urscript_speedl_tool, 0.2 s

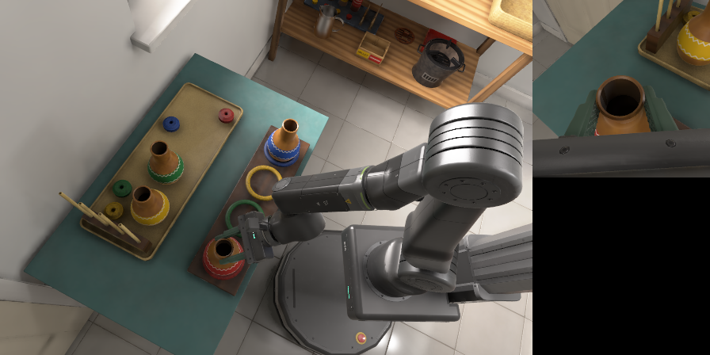R -1 827 155, -76 62 -19, -24 0 97, 47. Base. Camera 991, 12 91 39, 99 -13 0

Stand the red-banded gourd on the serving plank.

speedl(in_tool([-0.023, -0.001, 0.018, 0.00, 0.00, 0.00]), a=5)
rq_move(169)
set_base([0.000, 0.000, 0.00])
